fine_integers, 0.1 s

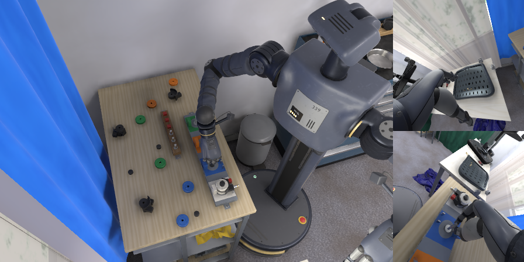R 337 -199 86, -5 -11 -99, 41 91 -12, 0, tips 15 37 124, 16 54 126, 6 45 65, -10 42 58, -22 41 53. L 379 360 400, 0 0 -100, -100 0 0, 96, tips 15 12 123, 21 -106 124, 4 -106 125, -13 -107 122, -28 -104 102. Base. Camera 809 235 1199, -38 -43 -82, -75 66 0
33672,-19868,8555,-6517,-30444,1839,0,1521,3709,12425,1622,5420,12563,640,4471,6505,-980,4166,5820,-2177,4088,5269,37937,35996,39968,22218,-22201,-8,9600,1509,1200,12308,2106,-10567,12423,400,-10621,12529,-1251,-10688,12155,-2812,-10439,10221,0,0,0

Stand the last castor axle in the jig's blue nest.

33867,-19931,8150,-6468,-30279,2000,23,1576,4459,12195,1772,4626,12299,640,4466,6486,-988,4156,5835,-2150,4091,5263,37959,36009,39956,22220,-22198,-9,9600,1509,1198,12309,2106,-10567,12423,400,-10621,12530,-1251,-10688,12155,-2812,-10439,10221,2,-1,3
